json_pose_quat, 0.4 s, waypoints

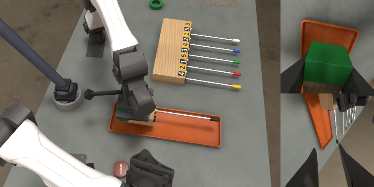R 276 -257 165, 38 74 -56, 2 60 80, 42. L 204 -69 61, 7 -1 -100, 12 99 0, 60. Camera 270 -436 781, -2 52 -85, 100 4 1
{"right": {"position": [0.276, -0.257, 0.165], "rotation": [0.170, 0.095, 0.877, 0.439], "gripper": 0.042}, "left": {"position": [0.204, -0.069, 0.061], "rotation": [0.035, 0.058, 0.998, -0.002], "gripper": 0.060}}

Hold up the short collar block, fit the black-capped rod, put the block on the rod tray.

{"left": {"position": [0.205, -0.071, 0.043], "rotation": [0.029, 0.053, 0.998, 0.000], "gripper": 0.050}}
